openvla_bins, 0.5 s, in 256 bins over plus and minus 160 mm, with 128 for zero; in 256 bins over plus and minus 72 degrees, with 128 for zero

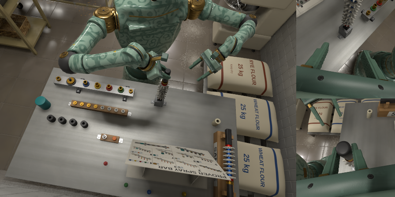R 83 -110 818, 65 22 73, 13 91 -39, 26. L 244 -132 950, -69 54 48, -40 -84 36, 70. Base. Camera 1029, 6 -41 -91

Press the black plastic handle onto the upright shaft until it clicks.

128 130 134 128 128 128 3 128 128 128 128 128 128 162 128 128 128
